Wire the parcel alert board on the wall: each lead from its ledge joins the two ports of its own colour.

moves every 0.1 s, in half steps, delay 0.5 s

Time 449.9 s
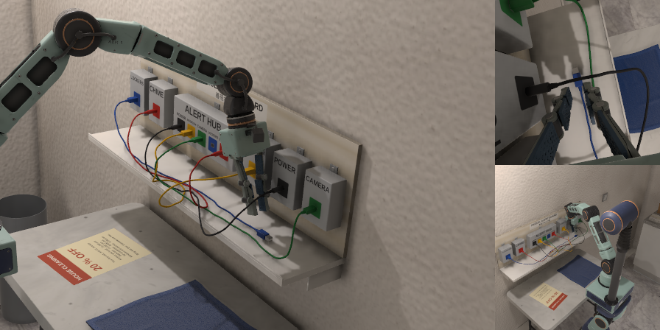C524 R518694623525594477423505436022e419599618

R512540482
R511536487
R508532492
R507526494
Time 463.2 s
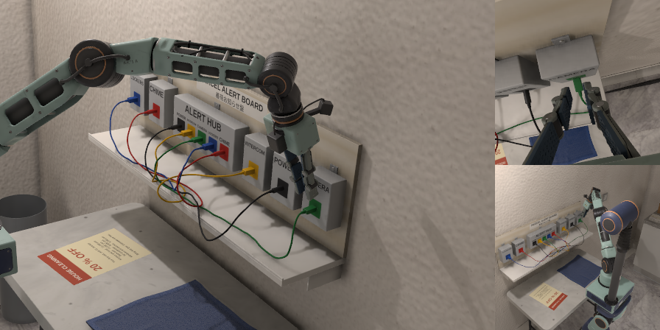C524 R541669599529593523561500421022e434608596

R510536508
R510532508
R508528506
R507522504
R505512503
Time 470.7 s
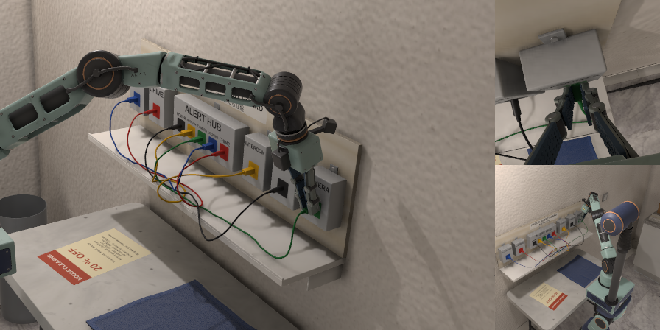C524 R544680601529593523560501420015e437613598

R504504501
R499504498
R497504495500500500500
R494504493
R489504490
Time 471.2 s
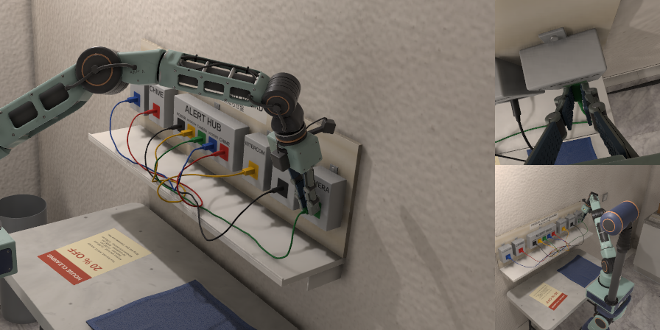C524 R544680601530593523560500420015e436612598

R486504487
R484504486
R481504482
R476504482
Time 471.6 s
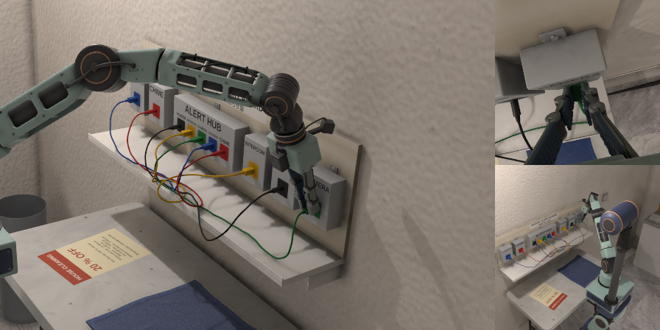C524 R544680601530592523560500420015e436611598

R473504478
hold
hold
R481502484
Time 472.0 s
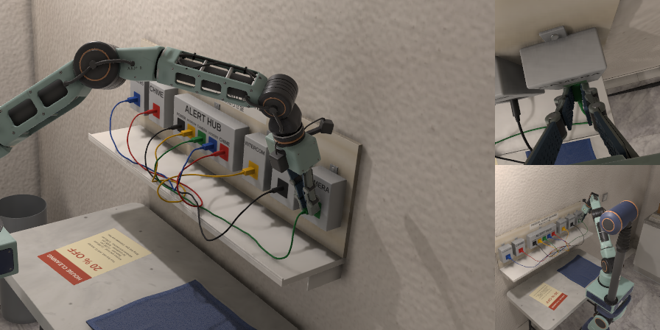C524 R544680601532592523560500420015e434609598

R489502489
R496504493
R501504498
R509504502501500502500
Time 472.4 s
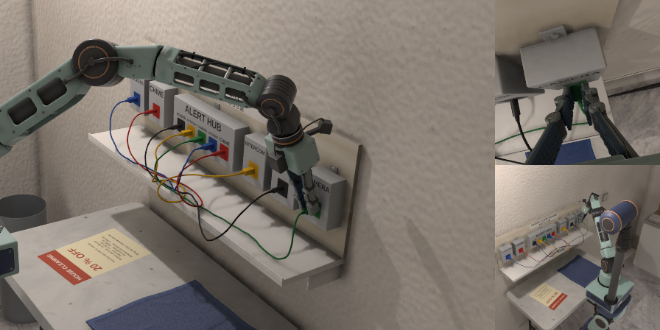C524 R544680601532592524560500420015e433608598

R514506507501502498500
R519508509
R522510513503502495500
R522510513504500493500
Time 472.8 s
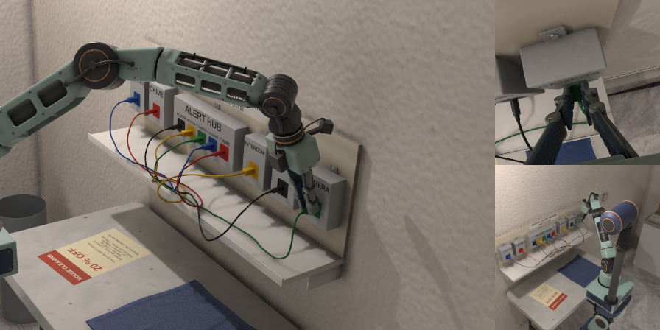C524 R544680601531592523560500420015e436611598

R522510513506500492500
R524510512503498495500
R524508512501496498500
R525508514500500500500
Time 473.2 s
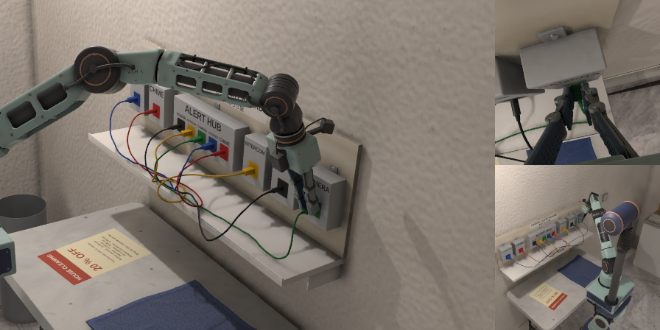C524 R544680601530592523560500420015e436613598

R523508515500504500500
R523510515503506495500
R520510513504506493500
R522510513504502493500
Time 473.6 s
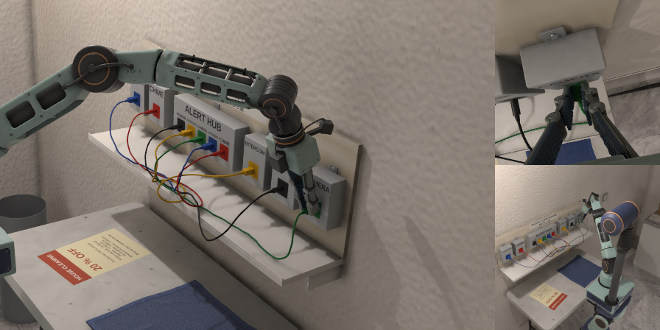C524 R544680601531592524561500421015e437613597

hold
R522510513503500495500
hold
hold
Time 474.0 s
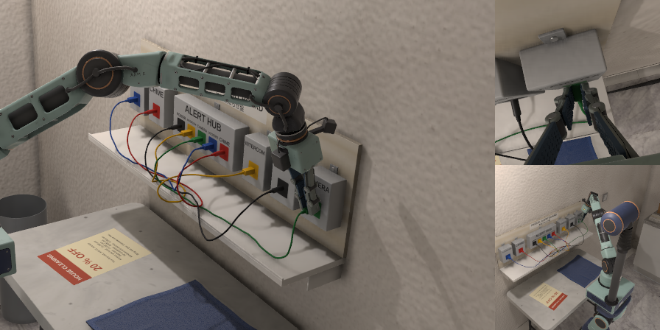C524 R544680601530593523560501420015e437613598

R517508510501500498500
R512506505
R507506502499500498500
R502504499498500501500
R497502495499500502500
R492500492499500502500
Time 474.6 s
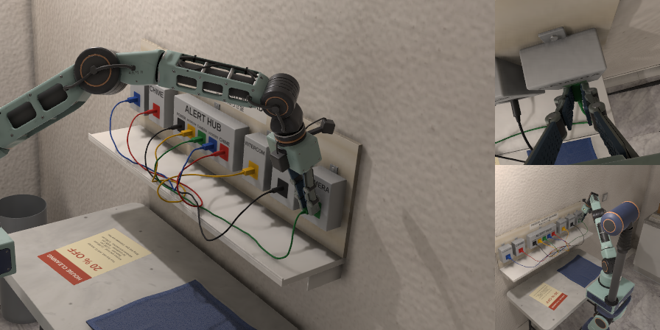C524 R544680601530592523560501420015e437613598

R489500489497500505500
R484498486495500505500
R481496484495500505500
R481496484
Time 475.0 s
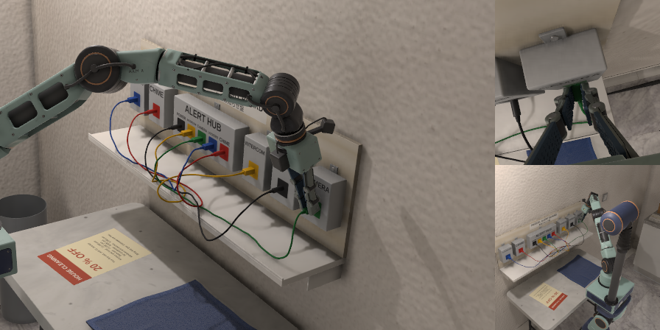C524 R544680601530593522560500420015e436612598

R490496494499500504500
R498500501
hold
hold
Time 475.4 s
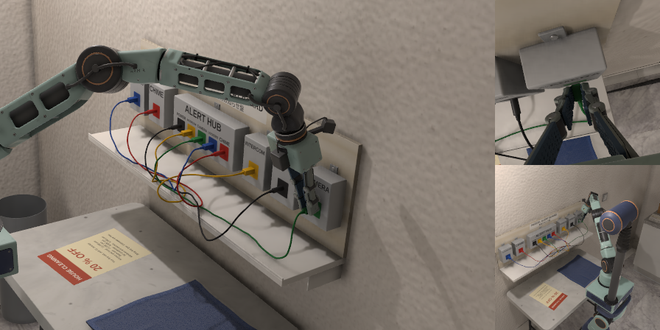C524 R543680600528594521560500420015e435611598

R503504503503500497500
R506506507507498494500
R505504505
R505500505
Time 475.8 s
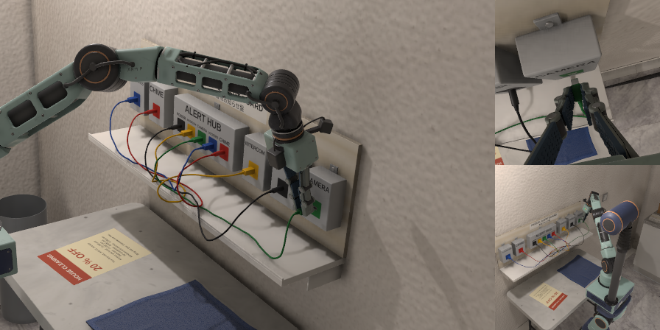C524 R541680598526595520560500420015e436611598

R510502508
R511502510
R513502509
R513502509
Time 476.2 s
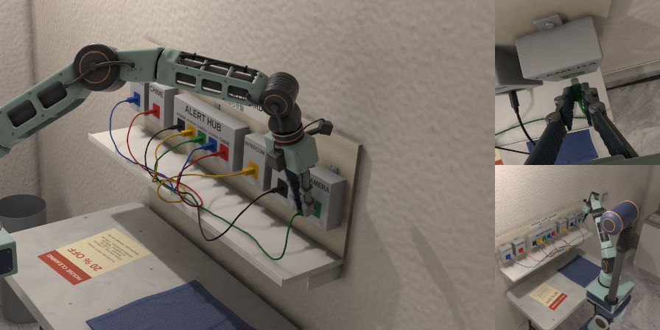C524 R542680599528593523561501420015e435610597

R513502509
hold
hold
R515502510
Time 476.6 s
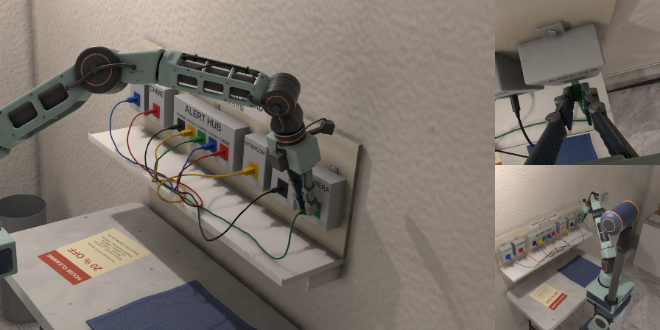C524 R543680600528593523561501421015e436612597

R521502515503500495500
R523504517
R524504518
R523504517505500495500
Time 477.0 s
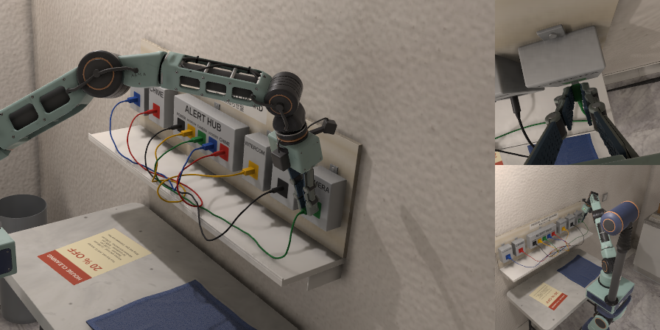C524 R543680600527594523561502421015e438614597

R521504515
R515504510503500495500
R508504506
R505502503
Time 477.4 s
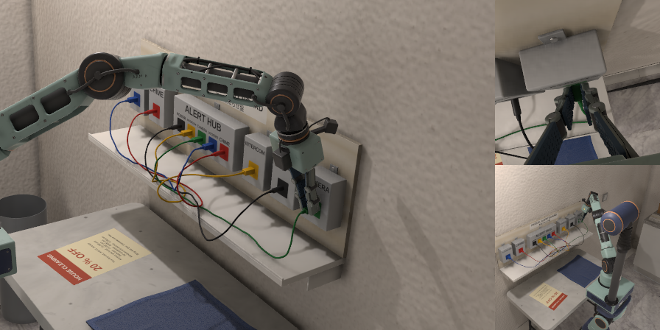C524 R544680601527594523561502421015e439616597

R502502501501500498500
R502502501
hold
hold
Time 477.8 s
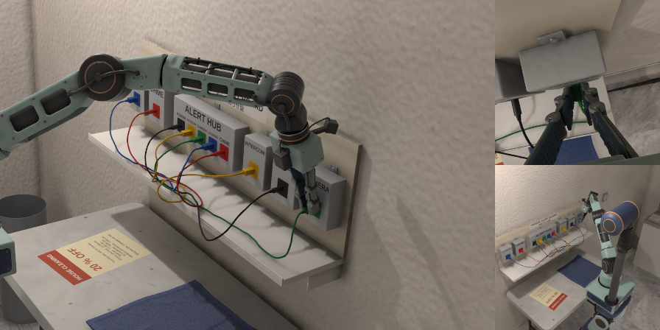C524 R544680601527594523561502420015e438614597

R505504505
R510504508
R515506510503500497500
R518506514
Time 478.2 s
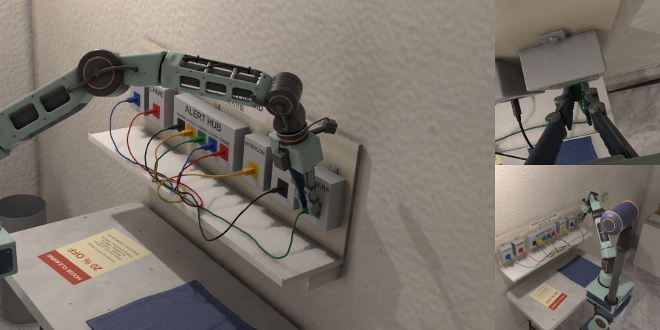C524 R544680601528593523560501420015e437613597

R523508515503500495500
R526510518505500495500
R529510521
R531512523504500493500
R533512522
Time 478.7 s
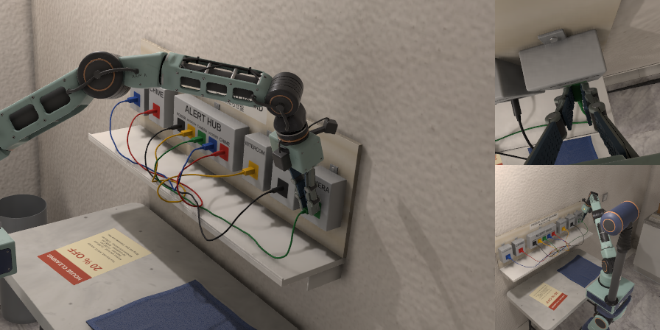C524 R544680601528593523560502420015e438615597

hold
hold
R523508517505500495500
R513506509503500495500
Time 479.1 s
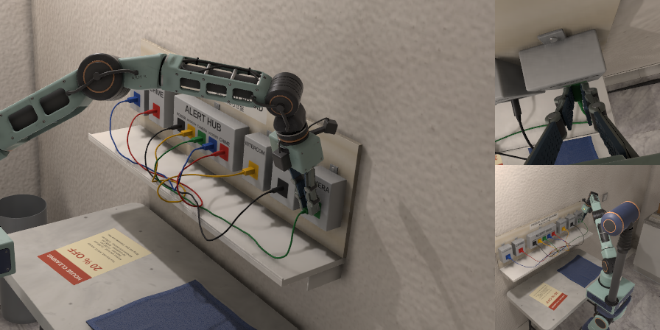C524 R544680601528593523560502420015e439616597

R505504503499498498500
R495500497499498502500
R485496490497500505500
R474494482495500505500
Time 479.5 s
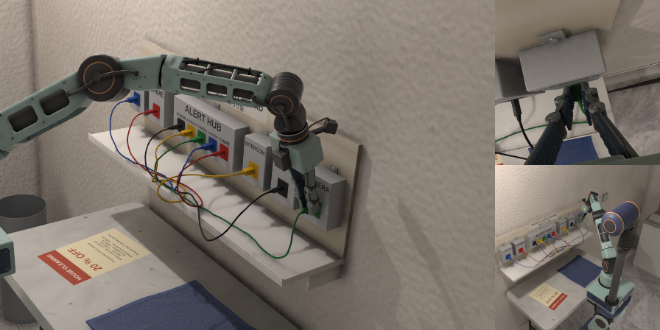C524 R544680601528593523560502420015e439615597

R474494482
R484494488
R499500498501500502500
hold
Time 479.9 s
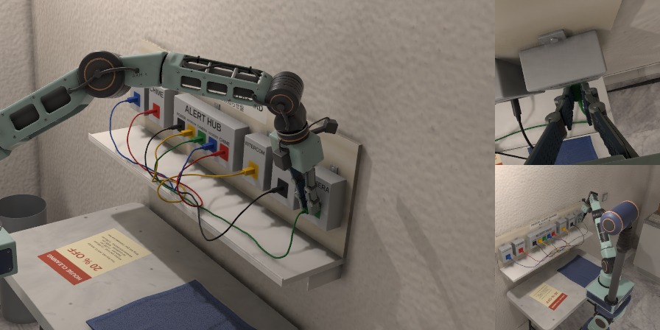C524 R544680601527594522561502420015e437613597

hold
R501504502501500498500
R503508503503500495500
R503506503503500495500
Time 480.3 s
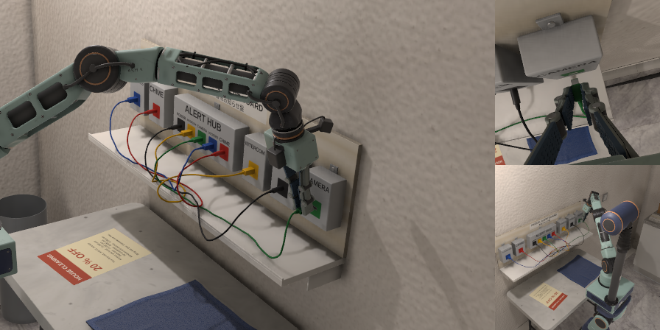C524 R540679598525595521561501420015e436612597

R505502503
R513500509
R521502515
R523502517501500498500
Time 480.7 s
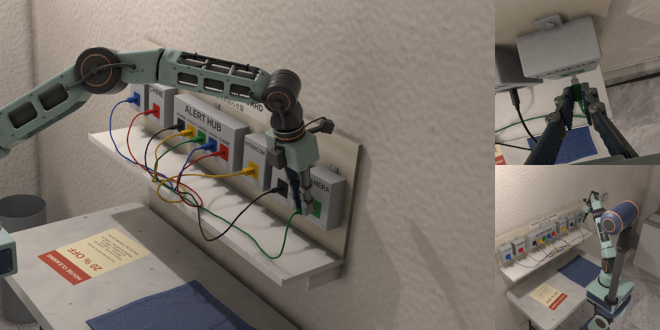C524 R541680599525594521561502420015e436612597

R523506517
R525508516503500495500
R523508517503500495500
hold
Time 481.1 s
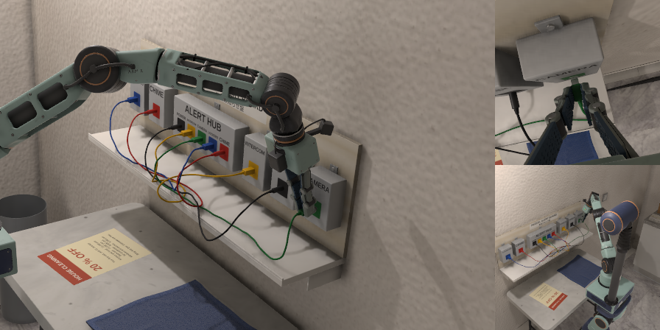C524 R543680600527594522561501420015e437613597

R520508513
R515506510501500498500
R510504506
R505504503
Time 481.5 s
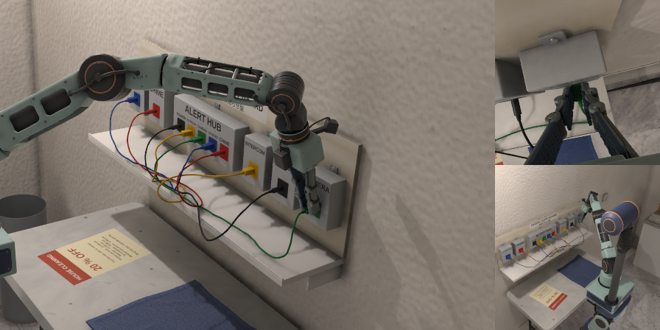C524 R544680601527594523561502420015e439616596

R502504501499500498500e496494509
R502502501e500500508
Re501500504
hold
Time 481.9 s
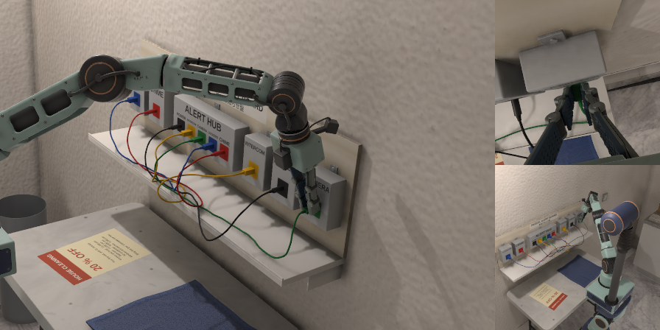C524 R544680601526594522560502420015e439616596

hold
R502502501500498500510
R502502501500498500507
hold
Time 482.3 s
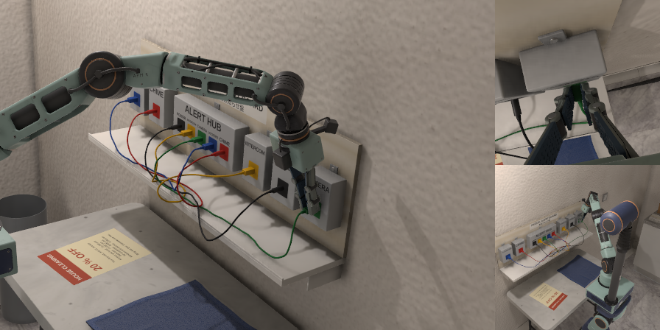C524 R544680601527594522560501420015e438614597

hold
R499498498
R492480494
R484458486500500500540
R466448474500500500540
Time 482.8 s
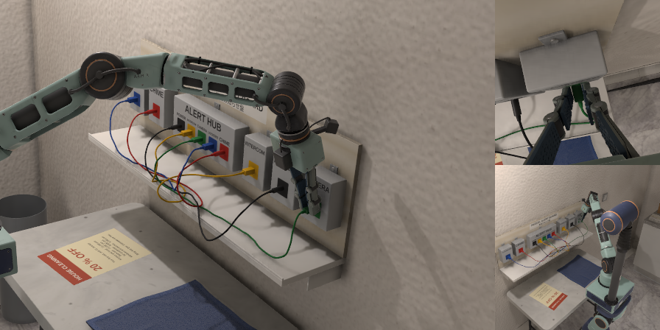C524 R544680601527594522561502421022e438615597

R451452464500500500540
R436464453500500500537
R423478444
R417488439
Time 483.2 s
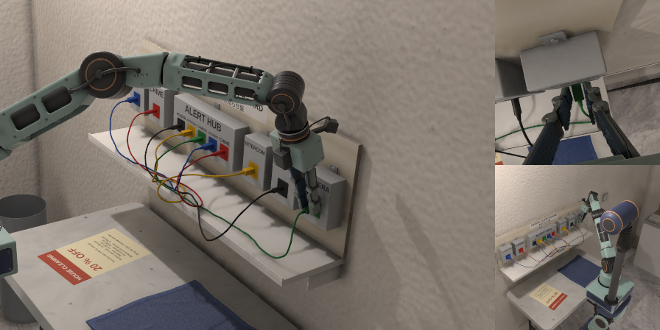C524 R543677601527594523561501421022e437612597

R417490437
R420488441
R428490447
R443492457e462476496
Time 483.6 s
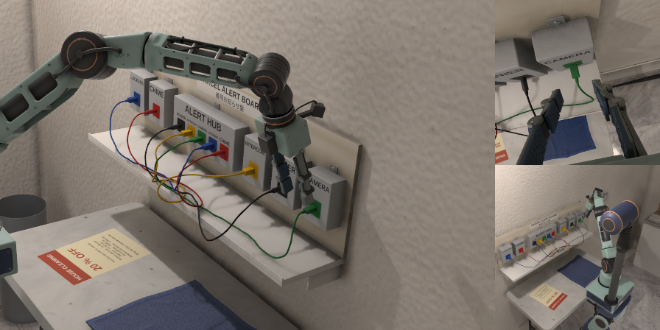C524 R534669593527593523561501421060e428602596

R464496473
R482498488501500502500
R495500495
hold
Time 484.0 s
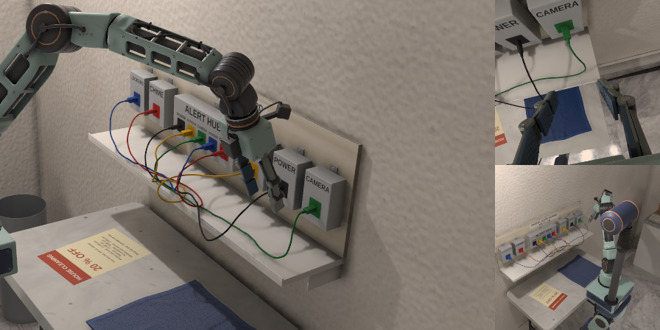C524 R514666578528593523561501421070e411588591

hold
hold
hold
hold
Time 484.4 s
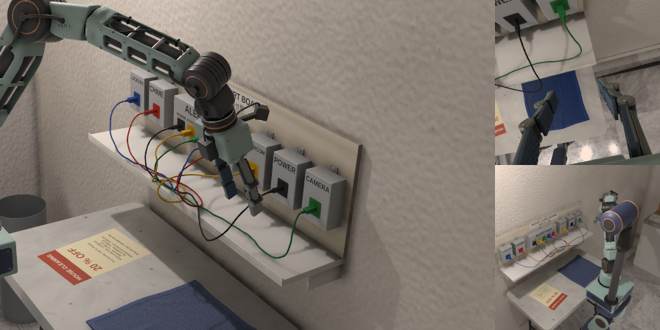C524 R507665573527593523561502421070e408586591

hold
hold
hold
hold
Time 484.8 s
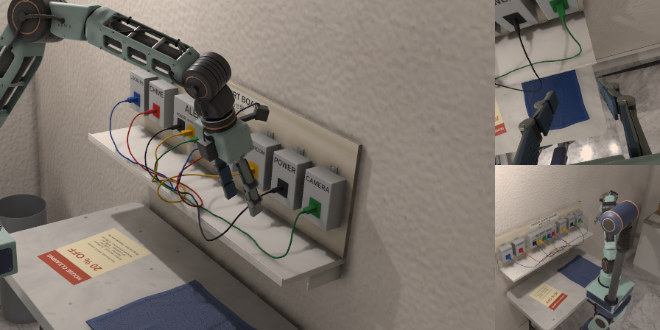C524 R507665573527594523561502421070e408586591

hold
hold
hold
hold
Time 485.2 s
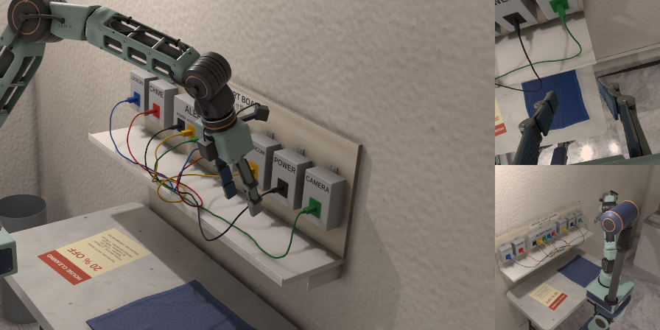C524 R508665573527594523561502421070e408586591

hold
hold
hold
hold
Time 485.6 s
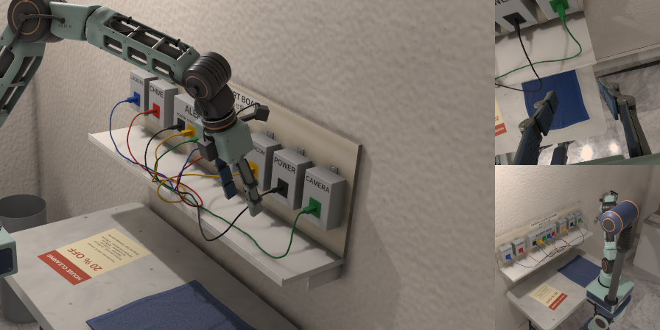C524 R508665573527594523561502421070e408586591

done
